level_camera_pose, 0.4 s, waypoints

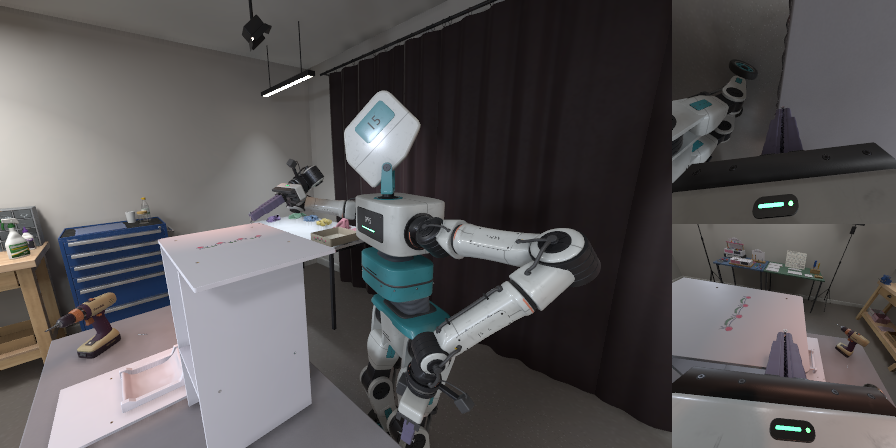R -263 159 870, -70 42 -57, -63 0 77, 2. L 147 629 532, -11 98 17, -56 9 -83, 2. Base. Camera 703, -1 22 98, 100 3 0
R434540467430542443437500577002 L537657383489598517444509417002 B500500500

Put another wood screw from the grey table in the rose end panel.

R434544467430542443437500577000 L537657383489598517444509417000
